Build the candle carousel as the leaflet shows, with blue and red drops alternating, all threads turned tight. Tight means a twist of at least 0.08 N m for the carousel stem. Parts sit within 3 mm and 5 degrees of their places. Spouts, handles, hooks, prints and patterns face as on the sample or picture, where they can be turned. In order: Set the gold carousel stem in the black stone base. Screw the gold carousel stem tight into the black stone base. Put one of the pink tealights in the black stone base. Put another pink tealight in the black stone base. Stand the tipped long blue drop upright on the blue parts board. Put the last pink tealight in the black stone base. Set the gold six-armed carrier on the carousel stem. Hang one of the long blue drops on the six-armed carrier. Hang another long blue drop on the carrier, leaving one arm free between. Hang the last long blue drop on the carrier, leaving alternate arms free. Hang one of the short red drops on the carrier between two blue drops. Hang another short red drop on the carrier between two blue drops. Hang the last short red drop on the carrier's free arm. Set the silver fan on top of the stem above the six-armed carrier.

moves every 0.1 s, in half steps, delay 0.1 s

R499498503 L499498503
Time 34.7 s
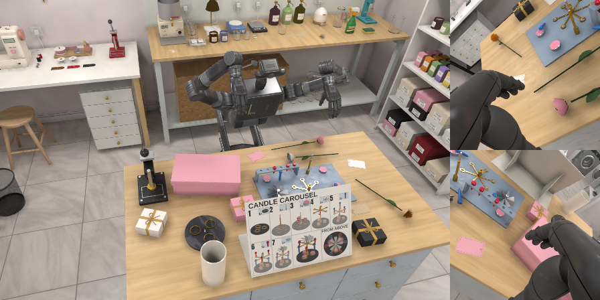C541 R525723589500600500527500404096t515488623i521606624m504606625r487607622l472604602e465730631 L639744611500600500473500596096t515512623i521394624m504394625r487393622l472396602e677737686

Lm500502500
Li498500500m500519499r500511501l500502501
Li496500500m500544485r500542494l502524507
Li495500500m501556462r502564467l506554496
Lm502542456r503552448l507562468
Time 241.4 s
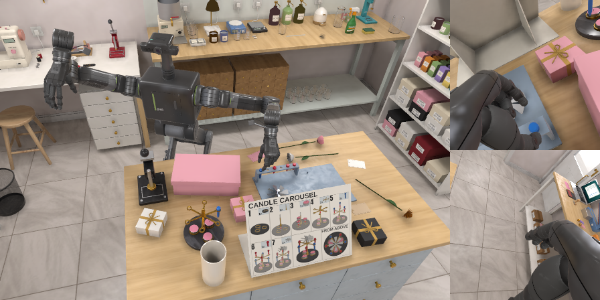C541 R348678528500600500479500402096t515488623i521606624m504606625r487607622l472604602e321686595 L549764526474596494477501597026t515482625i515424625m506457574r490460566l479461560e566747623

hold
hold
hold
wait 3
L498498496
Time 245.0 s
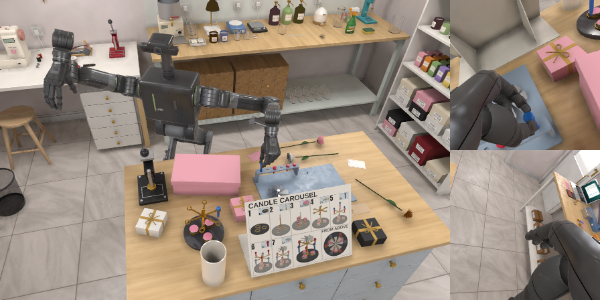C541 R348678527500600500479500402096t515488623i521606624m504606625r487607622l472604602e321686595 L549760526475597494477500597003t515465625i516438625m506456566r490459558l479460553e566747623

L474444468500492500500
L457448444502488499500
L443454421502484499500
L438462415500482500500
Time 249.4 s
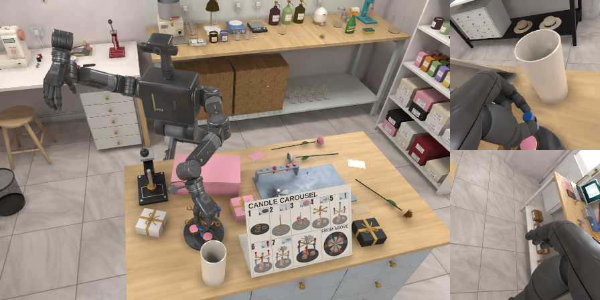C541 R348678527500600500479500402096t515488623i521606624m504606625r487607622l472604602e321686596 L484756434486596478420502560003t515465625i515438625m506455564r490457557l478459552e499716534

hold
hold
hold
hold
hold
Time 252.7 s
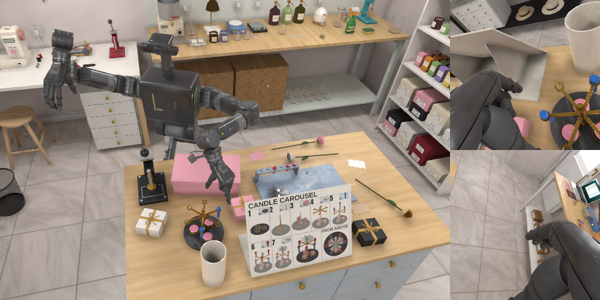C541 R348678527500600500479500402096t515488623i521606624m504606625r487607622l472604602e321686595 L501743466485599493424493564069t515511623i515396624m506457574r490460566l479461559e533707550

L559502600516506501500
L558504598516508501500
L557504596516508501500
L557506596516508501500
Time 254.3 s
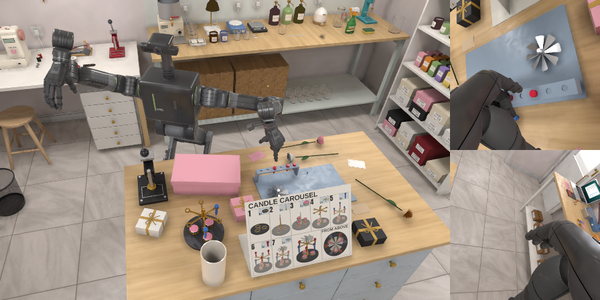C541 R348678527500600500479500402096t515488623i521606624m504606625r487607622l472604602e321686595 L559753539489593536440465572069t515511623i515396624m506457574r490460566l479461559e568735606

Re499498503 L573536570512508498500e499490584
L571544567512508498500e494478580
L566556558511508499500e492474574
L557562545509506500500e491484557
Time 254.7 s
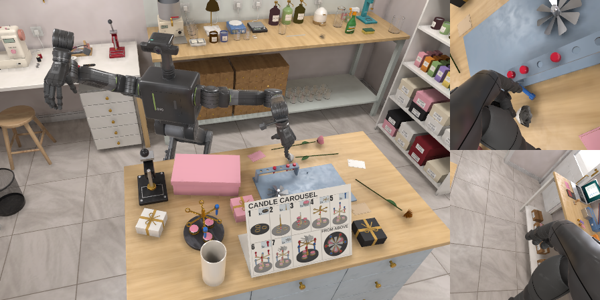C541 R348678528500600500479500402096t515488623i521606624m504606625r487607622l472604602e321686596 L575761555492589545444459572069t515511623i515396624m506457574r490460566l479461559e568733624

L536558526e493498535
L519546510e497504515
L504526500
hold
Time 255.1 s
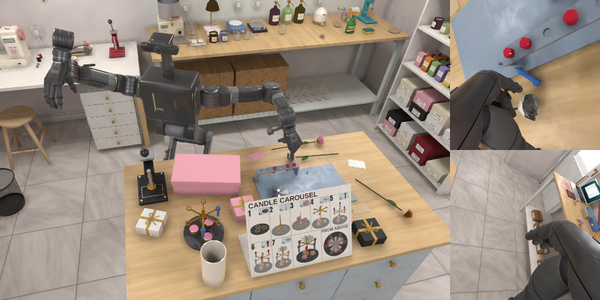C541 R348678528500600500479500402096t515488623i521606624m504606625r487607622l472604602e321686596 L584772561493587549446456571069t515511623i515396624m506457574r490460566l479461559e567731632

hold
hold
hold
hold
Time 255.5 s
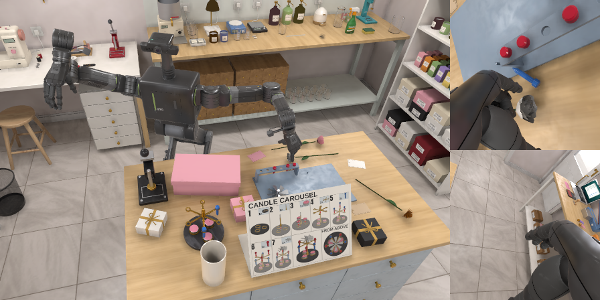C541 R348678528500600500479500402096t515488623i521606624m504606625r487607622l472604602e321686596 L584774561494587549446456571069t515511623i515396624m506457574r490460566l479461559e567731632

hold
L496498497
hold
L496498497
hold
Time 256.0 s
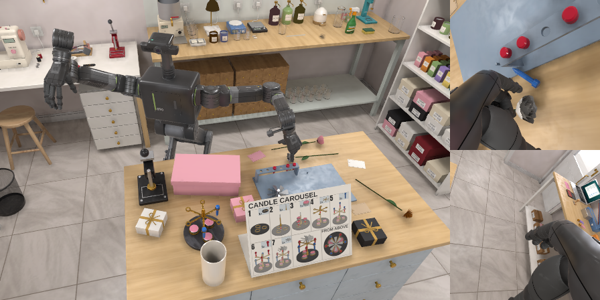C541 R348678528500600500479500402096t515488623i521606624m504606625r487607622l472604602e321686596 L584774561494587549446456571069t515511623i515396624m506457574r490460566l479461559e567731632

hold
L499510498
L499524498
L499526498
L499522498
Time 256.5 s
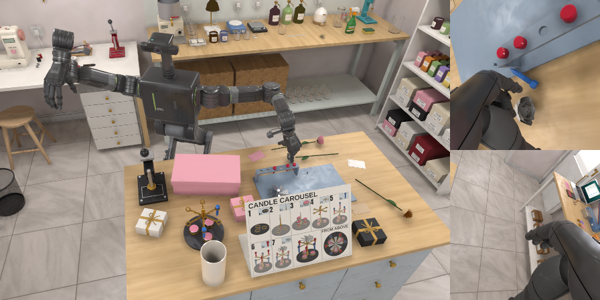C541 R348678528500600500479500402096t515488623i521606624m504606625r487607622l472604602e321686596 L584776561494587549446456571069t515511623i515396624m506457574r490460566l479461559e567731632

L497518499
L496516500
L488510499
L482502500
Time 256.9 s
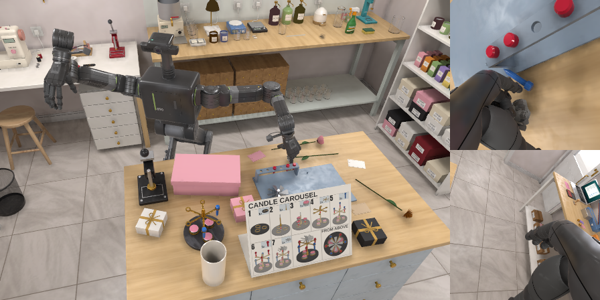C541 R348678528500600500479500402096t515488623i521606624m504606625r487607622l472604602e321686596 L584781561494587549446456571069t515511623i515396624m506457574r490460566l479461559e567731632

L479500502
L479498502
L478498500
L478498500m499499501
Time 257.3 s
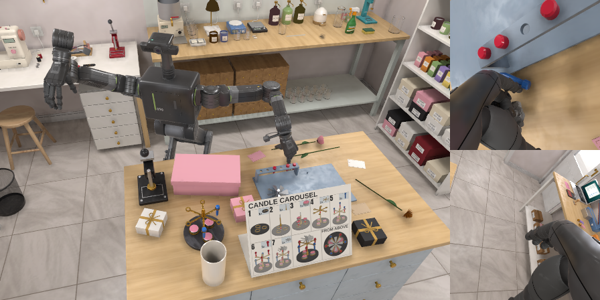C541 R348678528500600500479500402096t515488623i521606624m504606625r487607622l472604602e321686596 L580781561494587549446456571069t515511623i515396624m507457574r490460566l479461559e566731633

L478498498
L478498498e500506500
L478498496e501506493
L480498497m501500500e501504493
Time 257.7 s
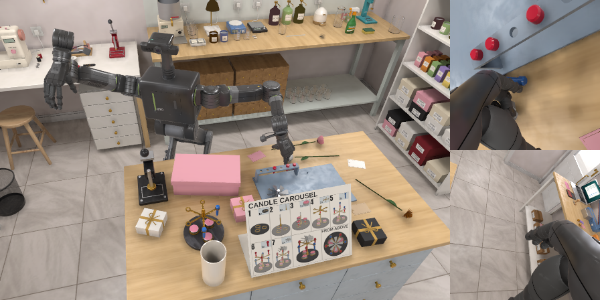C541 R348678528500600500479500402096t515488623i521606624m504606625r487607622l472604602e321686596 L576782561494587549446456571069t515511623i515396624m506456575r490460566l479461559e566731633

L480498497
L480498497
hold
hold
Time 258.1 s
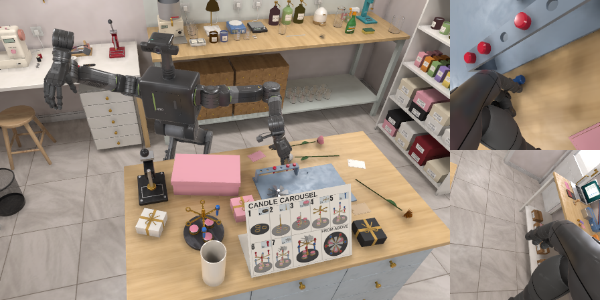C541 R348678528500600500479500402096t515488623i521606624m504606625r487607622l472604602e321686596 L572782560494587549446456571069t515511623i515396624m506456575r490460566l479461559e566732632

L497498499
hold
hold
L499488503500506496500
L501478506498512492500
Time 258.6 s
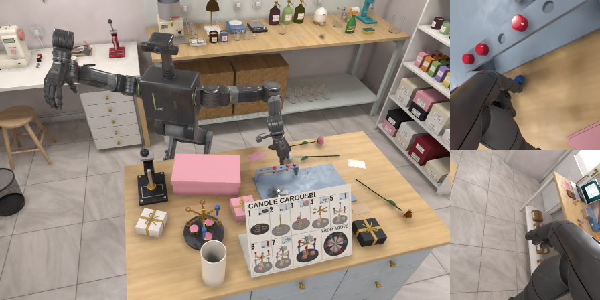C541 R348678528500600500479500402096t515488623i521606624m504606625r487607622l472604602e321686596 L572782560494587549446456571069t515511623i515396624m507456575r490460566l479461559e566732632

L504476507494518489500
L505480504492522489500
L508490498490526485500
L511498492489530483500
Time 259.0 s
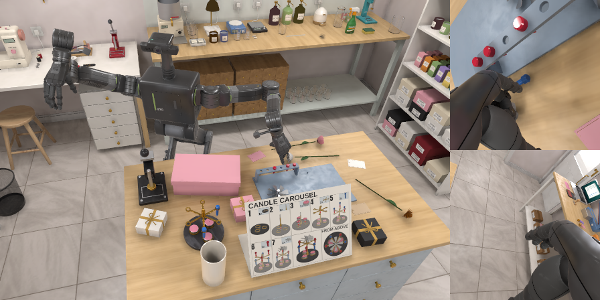C541 R348678528500600500479500402096t515488623i521606624m504606625r487607622l472604602e321686596 L573778561505589546452462579069t515511623i515396624m507456575r490460566l479461559e566731636

L512504489489530483500e491508523
L512506489489530483500e490512528
L511508490489530483500
L510510493490526485500
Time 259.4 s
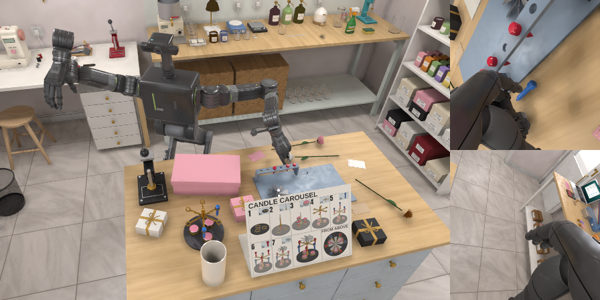C541 R348678528500600500479500402096t515488623i521606624m504606625r487607622l472604602e321686596 L577779559525590536466474590069t515511623i515396624m507456575r490460566l479461559e564733641

L506514495492520489500
L504518498494514492500
L500520500495510496500
L499518503496508497500
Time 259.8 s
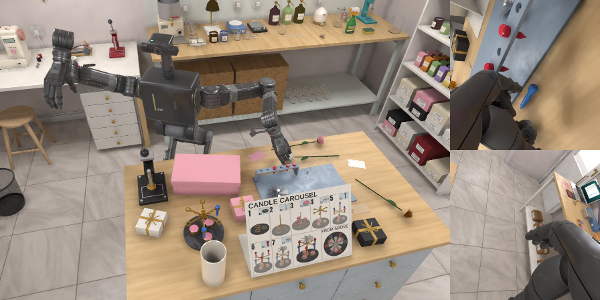C541 R348678528500600500479500402096t515488623i521606624m504606625r487607622l472604602e322686596 L579782558537589525479482596069t515511623i515396624m507456575r490460566l479461559e562733646

L497514506497506499500
L493508508
L489502510
L487500514
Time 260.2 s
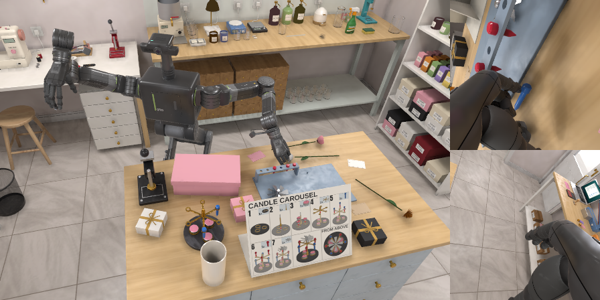C541 R348678528500600500479500402096t515488623i521606624m504606625r487607622l472604602e322686595 L579785559539589522483484597069t515511623i515396624m507456575r490460566l479461559e560734649

L487498514
L489498513
L492498506e496510509
Le498510505
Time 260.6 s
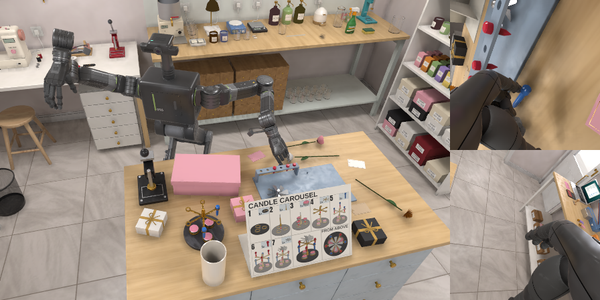C541 R348678528500600500479500402096t515488623i521606624m504606625r487607622l472604602e322686595 L577785562539589522483484597069t515511623i515396624m507456575r490460566l479461559e559734652

L497498499
hold
hold
L498498496499500498500
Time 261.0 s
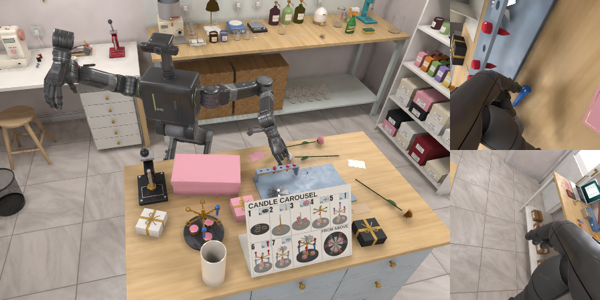C541 R348678528500600500479500402096t515488623i521606624m504606625r487607622l472604602e321686596 L577785562539589522483484597069t515511623i515396624m507456575r490460566l479461559e559735653

L499494494
L499488489496502497500
L499484489493504495500
L497482490489506492500
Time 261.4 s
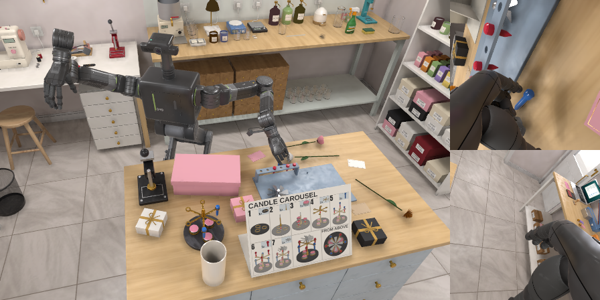C541 R348678528500600500479500402096t515488623i521606624m504606625r487607622l472604602e321686596 L577785561540589521483485597069t515511623i515396624m507456575r490460566l479461559e559735652

L497484495489506492500
L497488495492506493500
L498492496
hold
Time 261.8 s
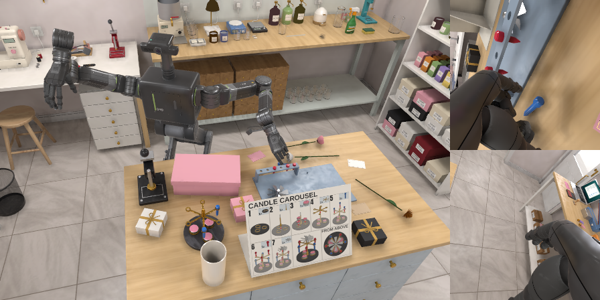C541 R348678528500600500479500402096t515488623i521606624m504606625r487607622l472604602e321686596 L577782559546588513487493599069t515511623i515396624m507456575r490460566l479461559e557736655

hold
hold
hold
L497500499499500498500t500491501i500505501
L496500497499502494500t500485501i500511501
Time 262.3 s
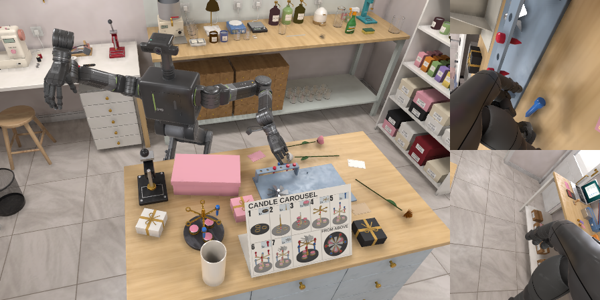C541 R348678528500600500479500402096t515488623i521606624m504606625r487607622l472604602e321686596 L577781559546588512487493599069t515510623i515396624m507456575r490460566l479461559e557736655

L495500494499504489500t500485501i500512501
L494502492499504485500t500488500i500512500
L493502490500506478500t500488500i500511500
L490502489498508474500t500488500i500511500
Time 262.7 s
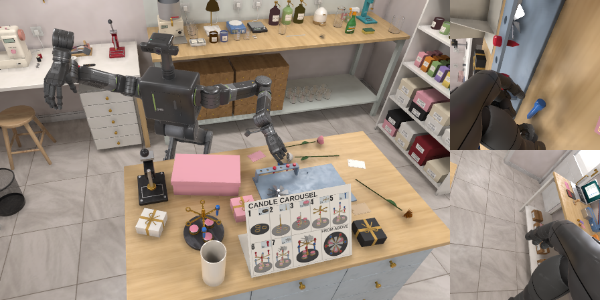C541 R348678528500600500479500402096t515488623i521606624m504606625r487607622l472604602e321686596 L577782558554584510489496599044t515493625i515412626m507456575r490460566l479461559e557736655

L490504489499510471500t500495500i500511500
L490504489499510471500t500497500i500504500e502514495
L490504489500508473500t500498500i500504500
L492502489498508474500
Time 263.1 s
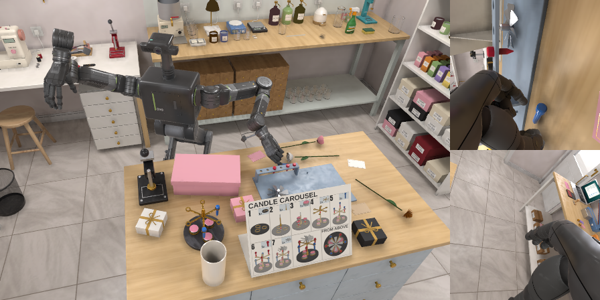C541 R348678528500600500479500402096t515488623i521606624m504606625r487607622l472604602e321686596 L576782556570571505495498600031t515485625i515422626m507456575r490460566l479461559e558737654

L493504490499508476500t500500499i500503500
L494502492499506480500t500495499i500508499m500501498r500500499l500500499
L495500494500504487500t500499500i500501500m500501499r500501500l500500501
L495500496500502491500r500500501l500500501
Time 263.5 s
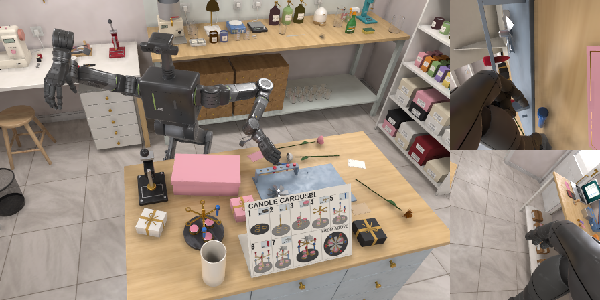C541 R348678528500600500479500402096t515488623i521606624m504606625r487607622l472604602e321686596 L575783554580559500500500600024t515482624i515428625m507456574r490460566l479461559e559739652

Li500496500r500500501
hold
hold
hold
L499510498t500496500i500502500
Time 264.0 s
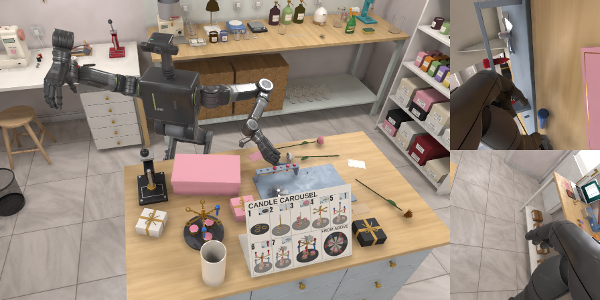C541 R348678528500600500479500402096t515488623i521606624m504606625r487607622l472604602e321686596 L575783554582557500500500600027t515482624i515424625m507457574r490460567l478461560e559739651

L497522499t500494500i500504500
L497526499i500504500
L499522498t500495500i500504500
L499512498t500496500i500504500
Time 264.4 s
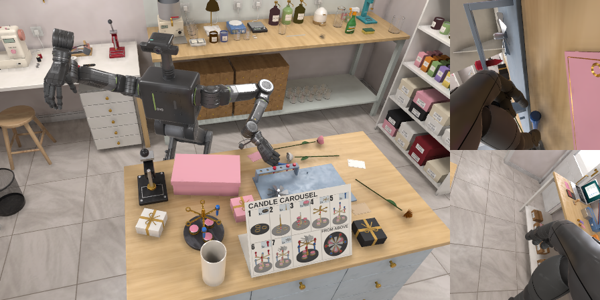C541 R348678528500600500479500402096t515488623i521606624m504606625r487607622l472604602e321686596 L575787554582557500500500600020t515478624i515427625m507457574r490460567l478461560e559740651

Lt500496500i500504500e498510505
Lt500496500i500504500
Lt500495500i500504500
Lt500495500i500504500
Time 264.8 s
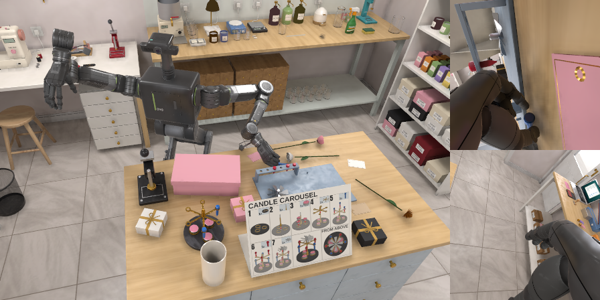C541 R348678528500600500479500402096t515488623i521606624m504606625r487607622l472604602e321686596 L575789554582557500500500600013t515473625i515432625m507457574r490460567l478461560e559742651

Lt500496500i500504500
Lt499495500i500505500
Lt499496500i500505500
Lt499495500i500505500
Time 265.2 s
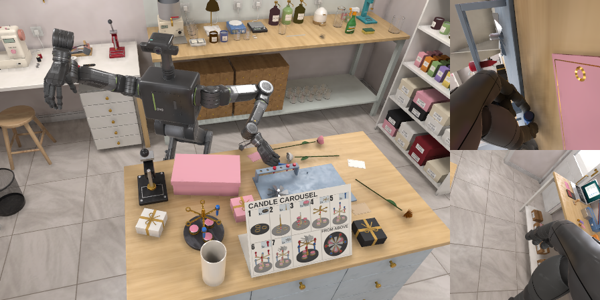C541 R348678528500600500479500402096t515488623i521606624m504606625r487607622l472604602e321686596 L575788554582557500500500600006t515468625i515436625m507457574r490460567l478461560e559742651

L497494499t500497499i500503499r500500499l501500499
L496476497t501491497i501508497m500500498r500500497l501500498
L490454494499500503500t502486495i502513495m500500497l501500497
L473432483498498510500t502486495i502513495m500500497r500500497
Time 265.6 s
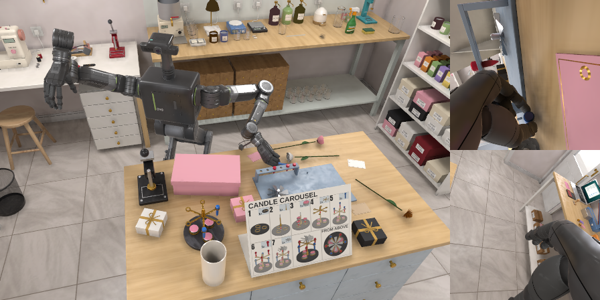C541 R348678528500600500479500402096t515488623i521606624m504606625r487607622l472604602e321686596 L575787554582557500500500600003t515466625i515438625m507457574r490460565l479461559e559741651

L455418470499496516500t501486495i502514495m500500497r500500497l500500497
L439418457498494522500m500500497r500500497e532500431
L432424452497494524500m500500497r500500497l500500498e531504409
L426430449498492526500m500500497r500500497l501499498e534496392
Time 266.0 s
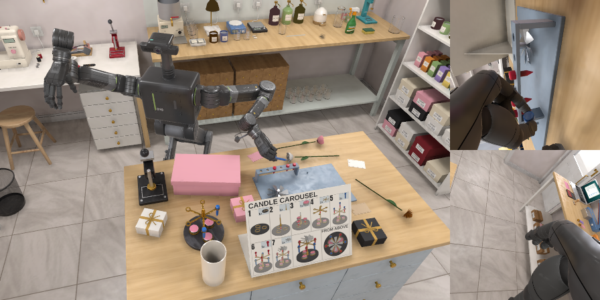C541 R348678528500600500479500402096t515488623i521606624m504606625r487607622l472604602e321686596 L566772549575566501498501600002t515465624i515439625m507457570r490460562l479460556e563739643

L420436447499492528500e529488379
L419440445498492530500m500500497r500499497l500499498
L419444445498492530500
L418448446497492529500m500500497l500500498
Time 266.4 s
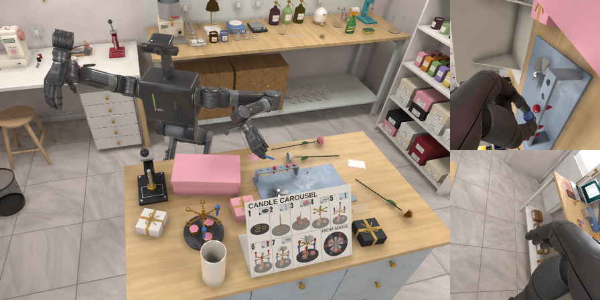C541 R348678527500600500479500402096t515488623i521606624m504606625r487607622l472604602e322686595 L550759538560580503492502600002t515465624i515439625m507456566r490460559l479460553e568737619

L418450446497492529500
L418452446498492530500m500499498r499499499l500499499
L418452446496492531500
L415454445496492531500e473456417
